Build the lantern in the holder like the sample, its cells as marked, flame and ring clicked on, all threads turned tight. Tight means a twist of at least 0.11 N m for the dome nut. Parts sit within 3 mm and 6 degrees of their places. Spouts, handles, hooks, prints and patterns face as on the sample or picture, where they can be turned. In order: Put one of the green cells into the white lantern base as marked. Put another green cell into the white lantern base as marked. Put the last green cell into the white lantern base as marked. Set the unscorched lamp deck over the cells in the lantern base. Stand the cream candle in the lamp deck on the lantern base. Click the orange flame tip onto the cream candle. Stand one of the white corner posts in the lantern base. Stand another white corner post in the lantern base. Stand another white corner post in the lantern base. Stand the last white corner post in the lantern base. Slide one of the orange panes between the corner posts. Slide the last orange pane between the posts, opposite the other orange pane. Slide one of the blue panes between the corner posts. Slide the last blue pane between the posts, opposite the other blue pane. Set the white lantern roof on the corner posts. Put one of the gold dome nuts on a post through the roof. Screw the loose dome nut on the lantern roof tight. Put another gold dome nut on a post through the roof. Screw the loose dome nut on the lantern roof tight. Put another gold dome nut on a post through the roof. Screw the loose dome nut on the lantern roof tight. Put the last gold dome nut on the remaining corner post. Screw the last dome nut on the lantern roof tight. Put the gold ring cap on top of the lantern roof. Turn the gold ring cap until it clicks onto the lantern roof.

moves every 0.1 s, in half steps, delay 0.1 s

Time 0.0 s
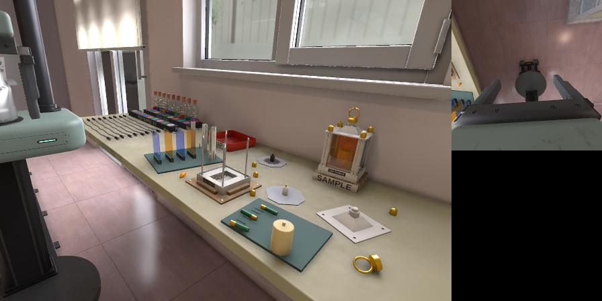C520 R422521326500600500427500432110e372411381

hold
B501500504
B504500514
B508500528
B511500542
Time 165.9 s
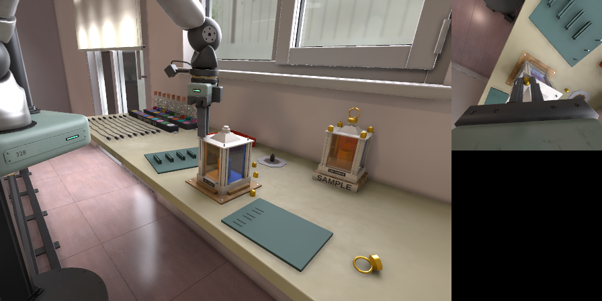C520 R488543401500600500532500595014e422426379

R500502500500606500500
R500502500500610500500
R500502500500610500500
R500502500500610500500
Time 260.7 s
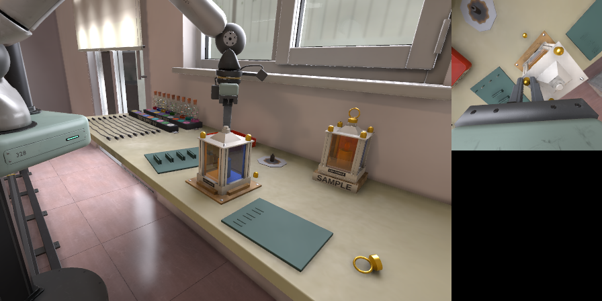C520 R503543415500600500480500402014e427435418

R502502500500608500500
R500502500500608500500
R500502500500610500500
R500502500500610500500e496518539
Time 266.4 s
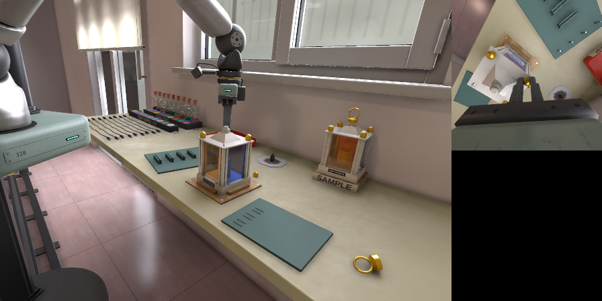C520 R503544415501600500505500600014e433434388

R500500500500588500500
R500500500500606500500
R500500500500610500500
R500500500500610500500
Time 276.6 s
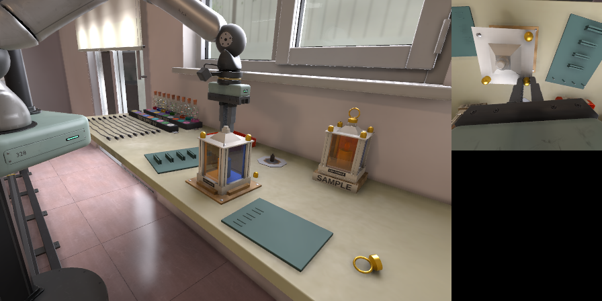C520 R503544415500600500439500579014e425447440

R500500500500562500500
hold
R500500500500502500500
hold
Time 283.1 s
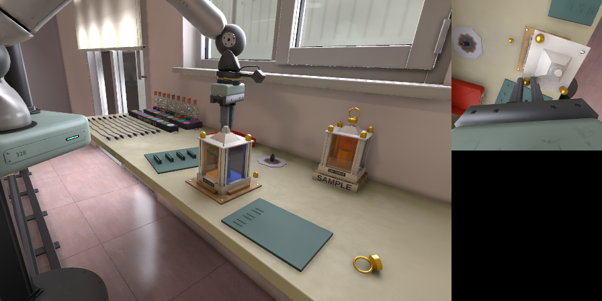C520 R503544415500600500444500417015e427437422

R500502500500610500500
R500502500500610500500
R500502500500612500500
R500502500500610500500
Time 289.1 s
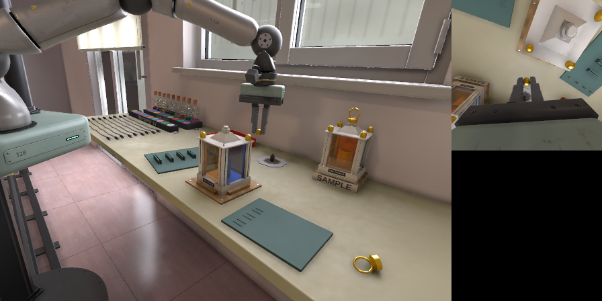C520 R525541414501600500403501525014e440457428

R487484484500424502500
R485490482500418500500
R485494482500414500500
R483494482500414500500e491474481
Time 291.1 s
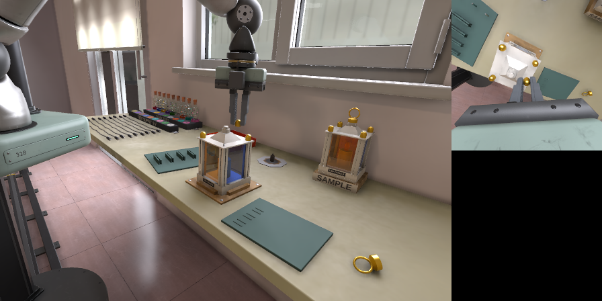C520 R509533395500600500598500479014e430432398

R485494482500414500500
R485494482500414500500e490490475
R485494482500414500500
R485492484500412500500
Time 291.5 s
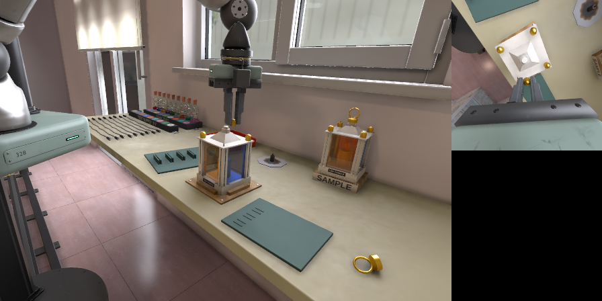C520 R506532391500600500590500543014e427429391

R485494482500414500500
R485496484500416500500
R488508486500426500500
R490522487500442500500
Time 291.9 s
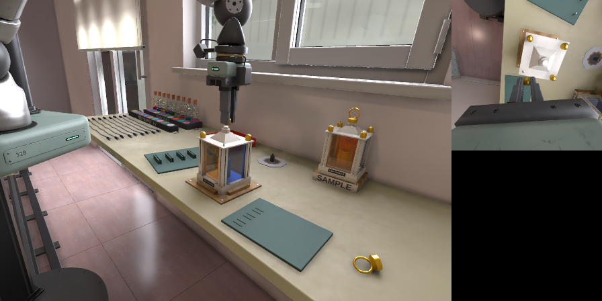C520 R503531387501600500546500589014e425427384

R495538495500468500500
R498542498500490500500
R500528500
R500508500500500500500
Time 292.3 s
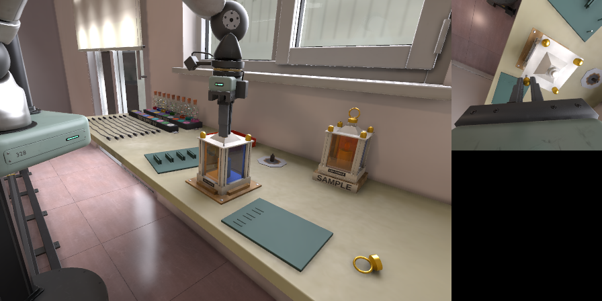C520 R502539386500600500527500596014e426429381

hold
R500500500
hold
R500506500
R500512500
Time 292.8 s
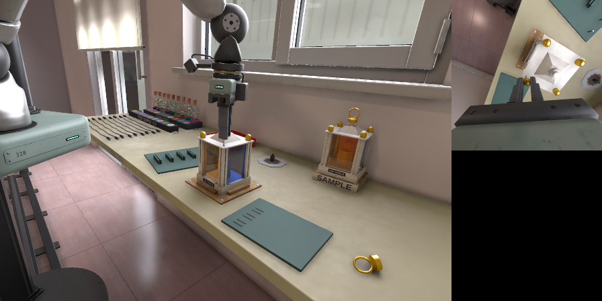C520 R502540386500600500527500596014e427430381

R502514500
R500514500
R500510500
R500506500
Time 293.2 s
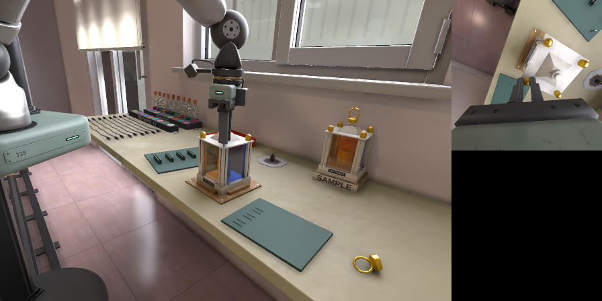C520 R502543386500600500527500596014e428431380

hold
hold
R500500500
hold
R500500500500508500500
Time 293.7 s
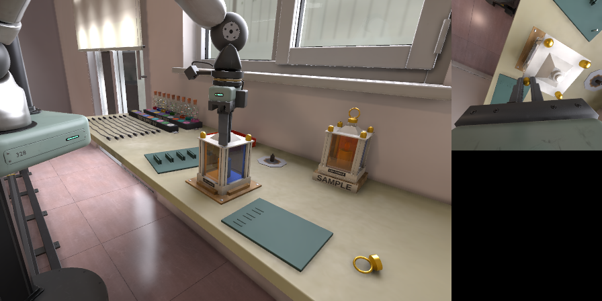C520 R502543386500600500527500596014e429431380

R500500500500546500500e502498524
R500502500498586500500
R500502500498606500500
R500502500500610500500
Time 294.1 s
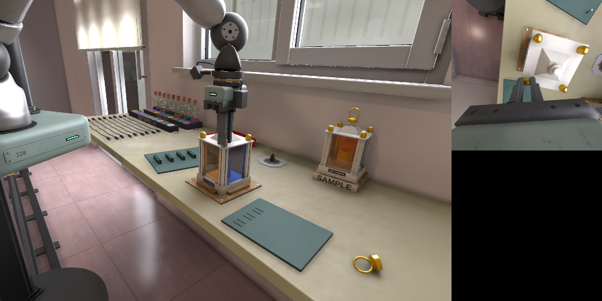C520 R502543386500600500558500582014e429431385

R500502500500610500500
R500502500500608500500
R500502500500608500500
R500502500500610500500e502504538
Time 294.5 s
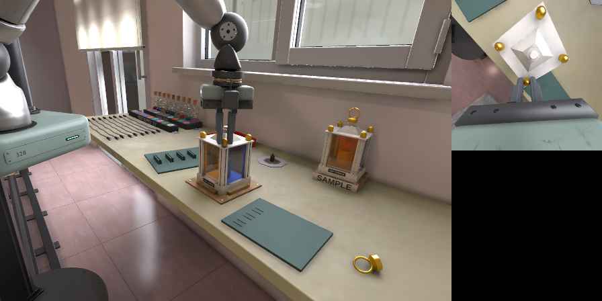C520 R502543386500600500599500512014e429431392

R500502500500610500500
R500502500500610500500
R500502500500610500500
R500502500500608500500e502510540
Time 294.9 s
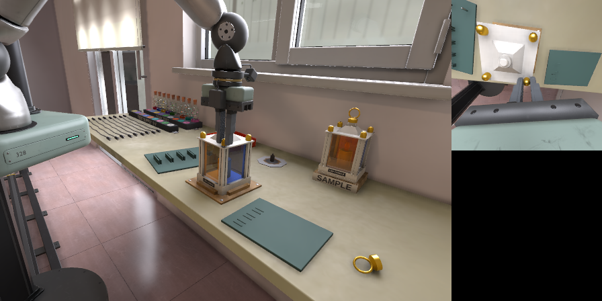C520 R502543386500600500575500434014e430432399

R500502500500608500500
R500502500500610500500
R500502500500610500500
R500502500500610500500
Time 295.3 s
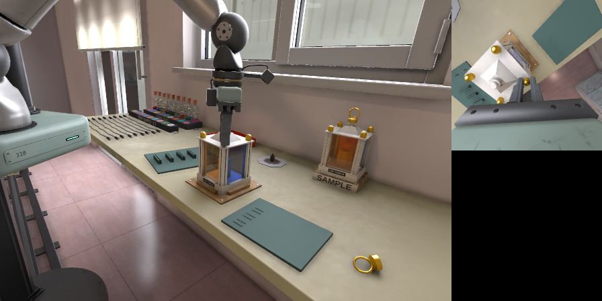C520 R502543386500600500501500400014e430434407

R500502500500610500500e504516542
R500502500500610500500
R500502500500608500500
R500502500500608500500
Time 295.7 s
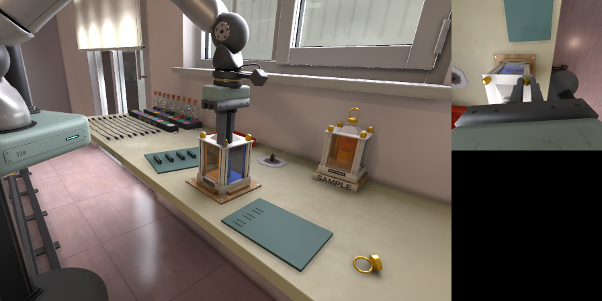C520 R502543386500600500426500432014e431437416

R500502500498610500500e502524540
R500502500498610500500
R500502500500610500500
R500502500500610498500e503526536
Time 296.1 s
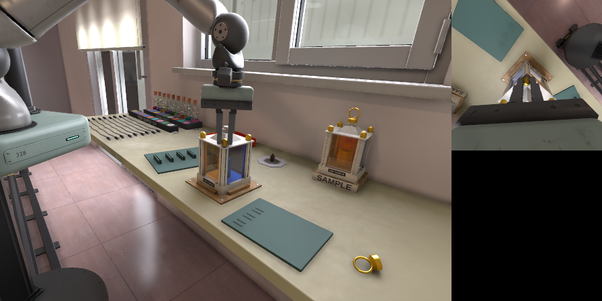C520 R502543386500600500400500509014e431442423

R500502500500608500500
R500502500500608500500
R500502500500610500500e505532534
R500502500500602500500
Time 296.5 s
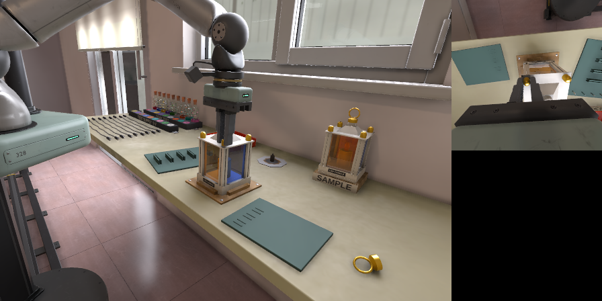C520 R502543386500600500448500586014e433450432

R500502500498564500500
hold
hold
R500502500500500500500
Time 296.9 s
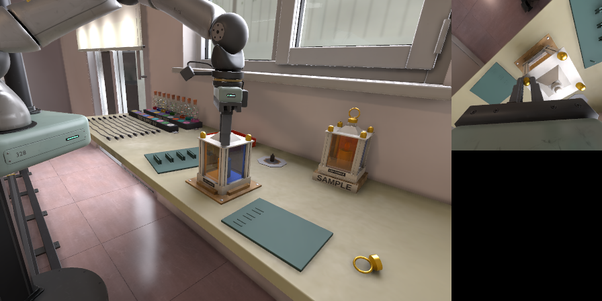C520 R502543386500600500485500599014e433452434

R500502500500500500510
R500502500500500500505
R500502500500492500500
R500500500500454500500
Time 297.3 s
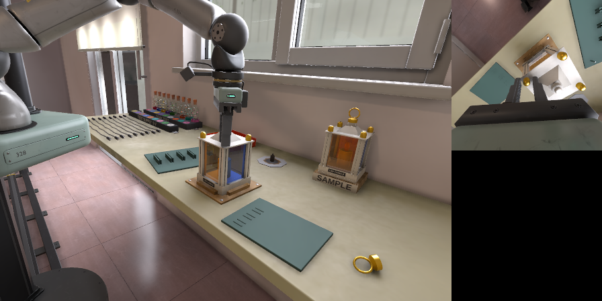C520 R502544386500600500484500599019e433452434

R500498500500412500500
R500498500500394500500e496472474
R500500500500390500500
R500500500500390500500
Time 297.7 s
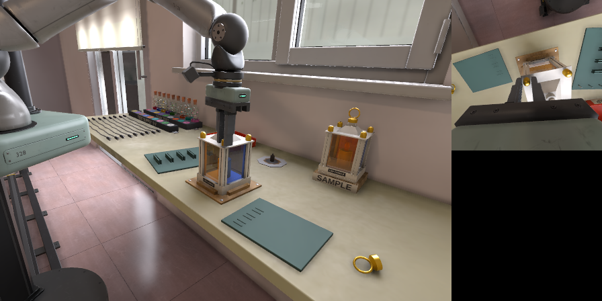C520 R502543386500600500427500569019e432446429

R500500498500392500500e495476466
R500500500500392500500
R500500502500390500500
R500498500500390500500e497478466
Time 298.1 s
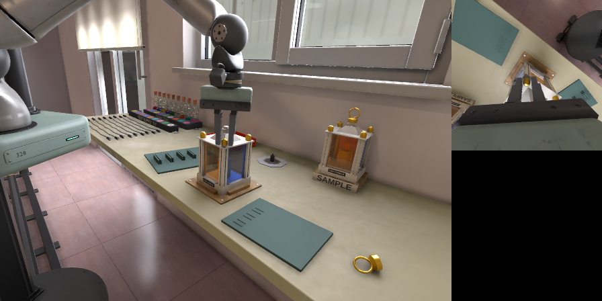C520 R502544386500600500400500503019e431442423

R500500500500390502500
R500500500500390502500
R500498498500390500500
R500500500500392500500e497484468
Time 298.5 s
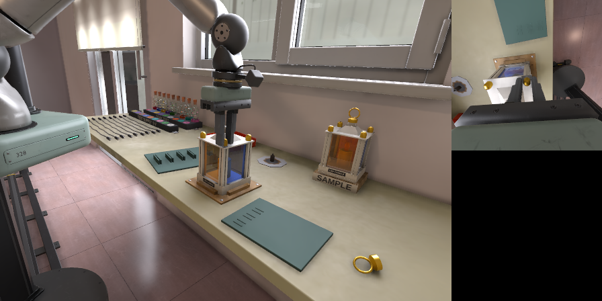C520 R502543386500600500439500420019e430436412

R500500500500392500500
R500500500500390500500
R500500500500390500500
R500500502500390500500e497492468
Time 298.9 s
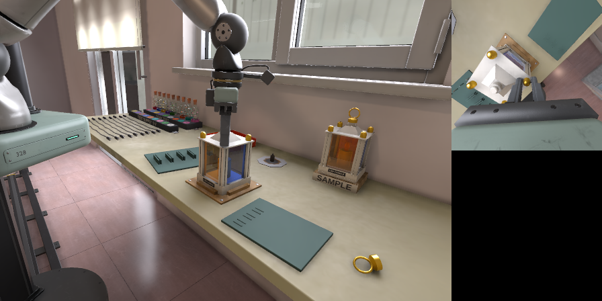C520 R502543386500600500508500400019e430434407

R500500500500392500500
R498500500500392500500
R500500498500390500500
R500500500500390500500
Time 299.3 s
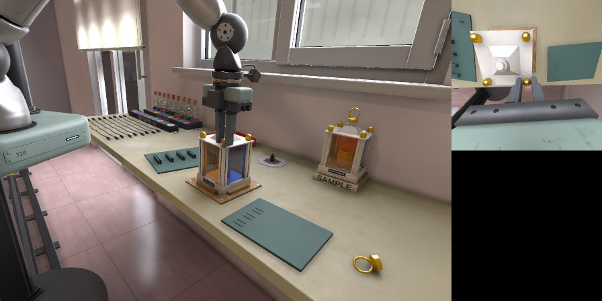C520 R502543386500600500579500439019e429432399

R500500500500392500500e500498472
R500500500500390500500
R500500502500390500500
R500500500500392500500
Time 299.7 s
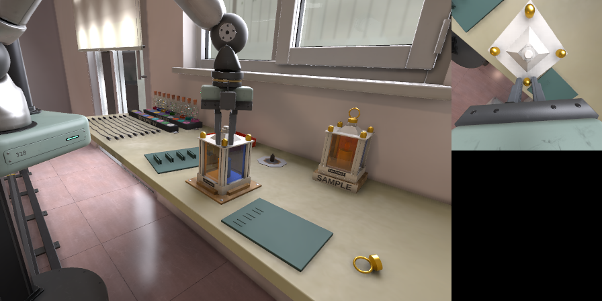C520 R502543386500600500596500529019e429431389

R500500500500392500500
R500500500500390500500
R500500498500398500500e500502472
R500500500500438500500
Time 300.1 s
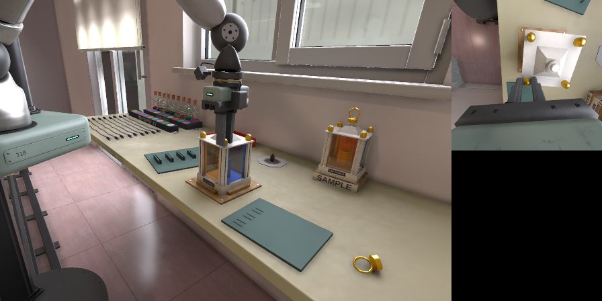C520 R502543386500600500552500585019e429431383

R500500502500478500500
R500500500
R500500498500500500481
hold
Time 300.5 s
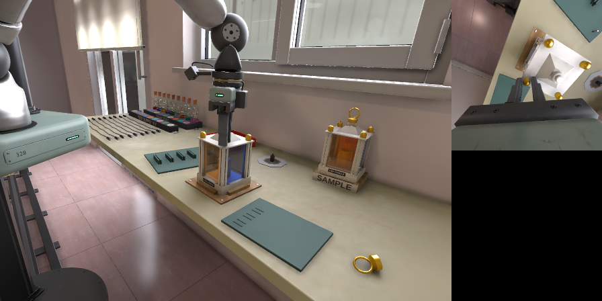C520 R502543386500600500526500597017e429431381

R500500500
hold
R500500500500508500500
R500500500500548500500
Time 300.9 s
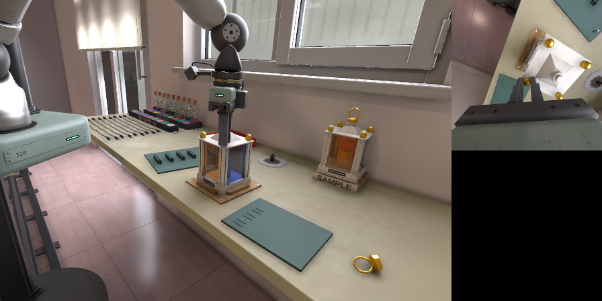C520 R502543386500600500527500596014e429431382

R500500500500588500500
R500500500500606500500
R500500500500610500500
R500500500500610500500e502500540
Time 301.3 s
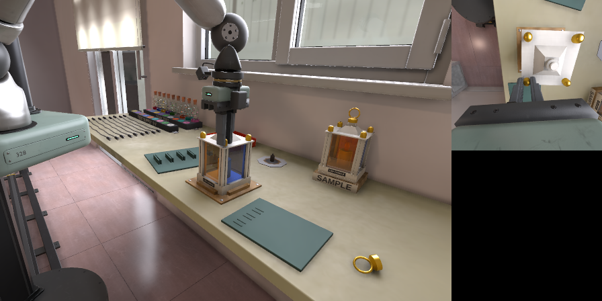C520 R502543386500600500580500560014e429431388

R500500500500608500500
R500500500500610500500
R500500500500610500500
R500500500498610500500
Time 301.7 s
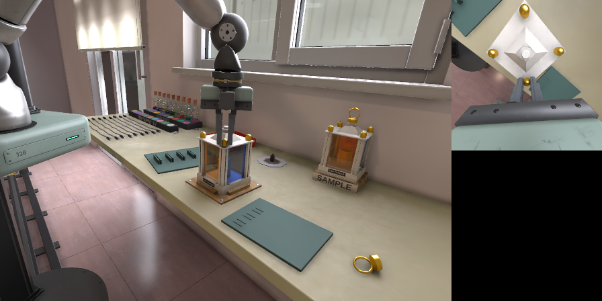C520 R502543386500600500600500491014e429431394

R500500500500608500500e502508542
R500500500500608500500
R500500500500610500500
R500500500500610500500
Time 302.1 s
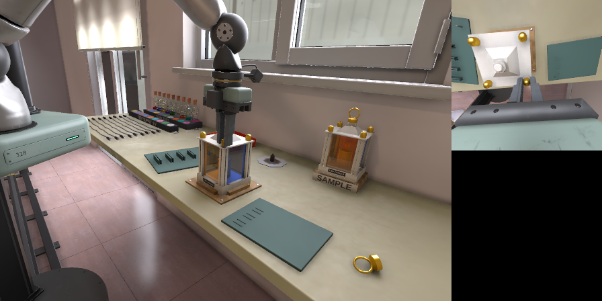C520 R502543386500600500551500414014e430433404

R500500500500610500500
R500500500500610500500
R500500500500610500500e504516540
R500500500500608500500
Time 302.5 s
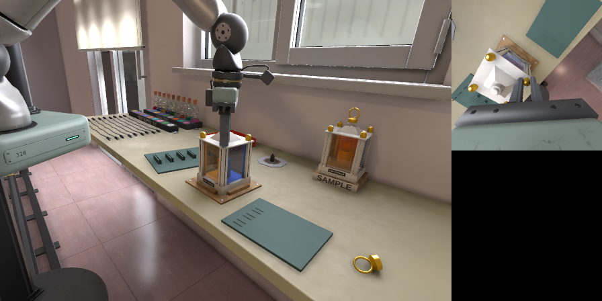C520 R502543386500600500470500405014e430436412

R500500500500608500500
R500500500500610500500
R500500500500610500500e504522542
R500500500500610500500
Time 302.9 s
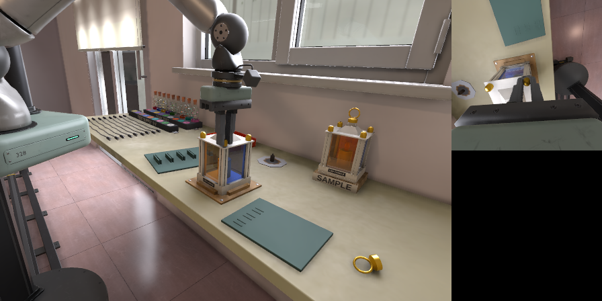C520 R502543386500600500409500458014e431440420

R500500500500608500500
R500500500500608500500
R500500500500610500500
R500500500500610500500e506532538
